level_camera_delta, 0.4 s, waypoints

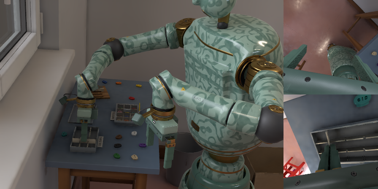R -152 832 1368, 0 98 -21, -2 21 98, 1. L 98 678 1060, 0 100 1, -39 0 92, 110. Base. Camera 868, 3 42 91, 100 -7 0

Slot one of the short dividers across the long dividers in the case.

R500502498509507498499 L500500500 B500500500
